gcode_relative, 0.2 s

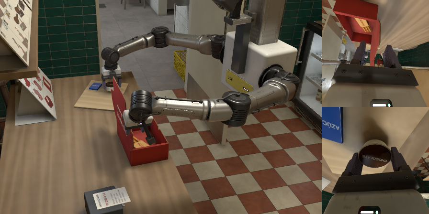R 545 -494 51, 0 0 -100, -99 13 0, 72. L 691 186 230, -6 -50 -86, 99 -12 0, 46. Base. Camera 1130 1274 1022, -38 -77 -51, -90 44 2

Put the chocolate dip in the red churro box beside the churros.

T1 G91 G1 X0.8 Y23.7 Z24.5 A0.0 B0.0 C0.0 S68.6
